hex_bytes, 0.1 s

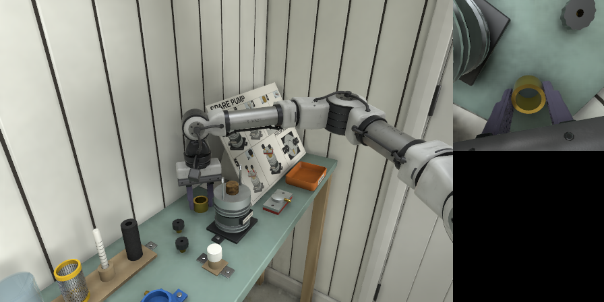R -77 425 613, 0 100 0, -97 0 -23, 40. Camera 445, -1 41 91, 100 2 0

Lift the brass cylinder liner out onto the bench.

8008008008008008007D1
